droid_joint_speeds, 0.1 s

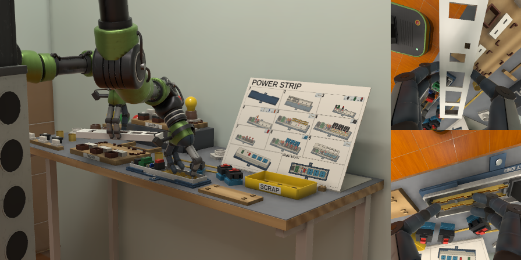R joints -11 4 75 -34 -99 -45, 469 -221 27, 16 -6 -99, 49 87 2, 53, tips 0 -35 132, 12 38 138, -12 32 131. L joints -23 11 81 -24 -59 -141, 565 52 107, -1 0 -100, 99 16 -1, 51, tips 0 34 145, 12 -34 146, -12 -34 146. Torso joints 779. Base. Camera -957 -877 444, 90 40 -18, 40 -92 0

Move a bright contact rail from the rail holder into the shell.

[0.03, 0.04, 0.06, -0.07, 0.06, -0.37, 0.57, 0.000, 0.000, 0.000, 0.000, -0.022, -0.019, 0.000, 0.008, 0.010, 0.00, 0.00, 0.01, 0.00, 0.00, 0.00, 0.71, 0.000, 0.000, 0.000, 0.000, 0.000, 0.000, 0.000, 0.000, 0.000, 0.000, 0.000, 0.000, 0.00]
